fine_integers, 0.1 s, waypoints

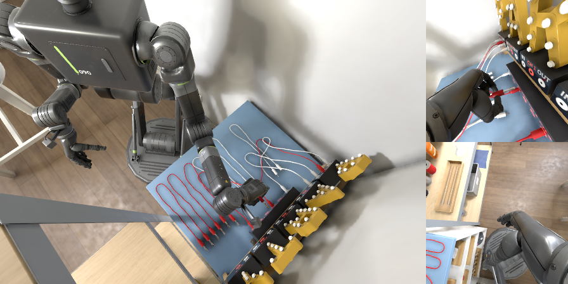R 263 -88 122, 4 69 -72, 53 -62 -58, 96, tips 15 -12 123, 21 106 124, 4 106 125, -13 107 122, -28 104 102. L 341 577 96, 14 33 -93, 77 -63 -11, 2, tips 17 -35 106, 19 -57 108, 6 -45 62, -10 -42 56, -22 -41 51. Base. Camera 449 380 940, -35 -1 -94, -11 99 3
26349,-8767,12159,-23063,-6433,-3101,9600,1501,-1208,12305,2110,10568,12423,397,10636,12531,-1253,10674,12161,-2815,10440,10220,34084,57734,9598,-26010,-12098,-3927,163,1739,-3467,10597,1852,-5724,10763,648,-4537,6245,-1033,-4210,5607,-2179,-4127,5087,0,0,0

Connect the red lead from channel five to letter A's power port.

26354,-8830,12144,-23067,-6431,-3097,9600,1492,-1200,12307,2112,10562,12425,393,10631,12533,-1256,10666,12164,-2816,10434,10224,28988,63573,10527,-25038,-11972,-3533,85,1872,-4650,10001,2047,-4535,10104,652,-4457,6297,-1055,-4232,5581,-2139,-4126,5080,23,23,-3
